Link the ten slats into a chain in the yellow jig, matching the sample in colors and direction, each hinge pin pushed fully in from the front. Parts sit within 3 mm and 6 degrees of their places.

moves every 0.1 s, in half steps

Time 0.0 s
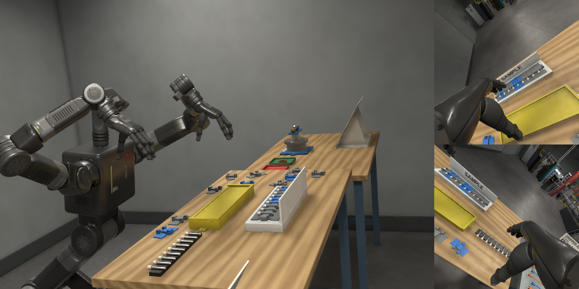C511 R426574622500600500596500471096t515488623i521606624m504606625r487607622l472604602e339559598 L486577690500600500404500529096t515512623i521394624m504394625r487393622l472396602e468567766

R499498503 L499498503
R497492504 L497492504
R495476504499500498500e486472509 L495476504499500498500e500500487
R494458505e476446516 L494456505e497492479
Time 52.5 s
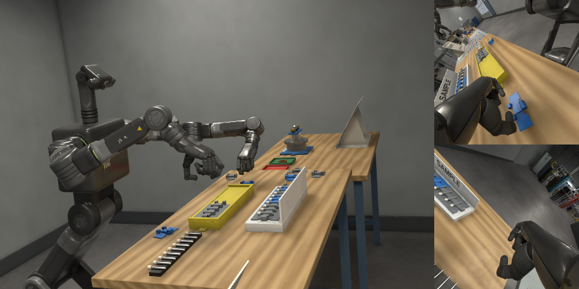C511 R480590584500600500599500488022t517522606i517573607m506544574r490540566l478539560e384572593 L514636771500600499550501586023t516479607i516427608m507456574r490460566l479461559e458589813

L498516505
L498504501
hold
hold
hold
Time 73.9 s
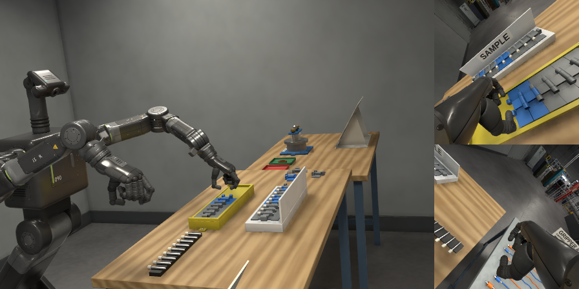C511 R436590539500600500598500482022t517522606i517573607m506544574r490540566l478539560e341572554 L492632701498600498406499533020t517478606i517429607m506457574r490460566l479461559e426565774

L506456619500448500500e463488557
L505482635500440500500e462498556
L505498646502436499500e461506554
L506500643502436499500e464506546
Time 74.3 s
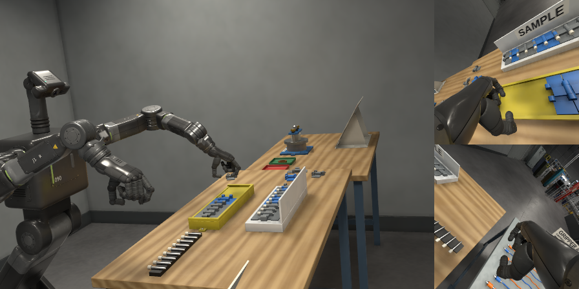C511 R436590540500600500598500482022t517522606i517573607m506544574r490540566l478539560e341572554 L494626727499600498400499494022t517479606i517428607m506457574r490460566l479461559e418564786

L508498642503436501500
L506498643503436501500
L507500645503436501500
L506500643502436499500
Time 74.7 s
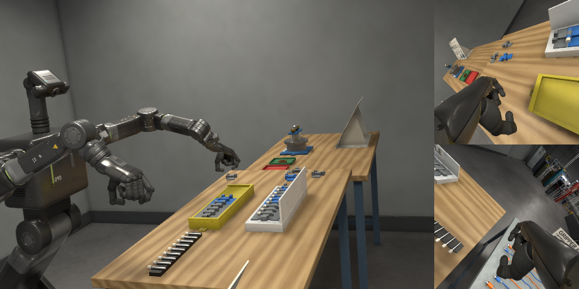C511 R436590540500600500598500482022t517522606i517573607m506544574r490540566l478539560e341572554 L496626759500600498416499446022t517479606i517428607m506457574r490460566l479461559e412566794

L507498645502434499500e486504513
L506498643503434501500e494500505
L505496641503436501500e503496496
L505500641503436501500
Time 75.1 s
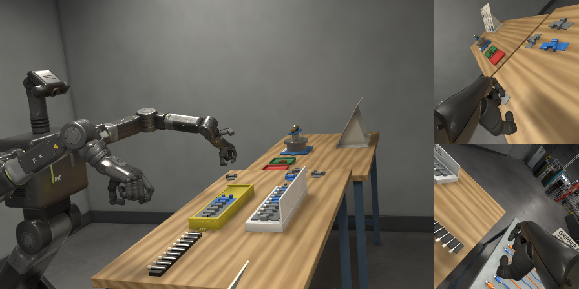C511 R436590540500600500598500482022t517522606i517573607m506544574r490540566l478539560e341572554 L497626789500600499448499414022t517479606i517428607m506457574r490460566l479461559e410567796

L506508639503436501500
L506522628503442501500
L504544591502458499500
L502558550502476499500
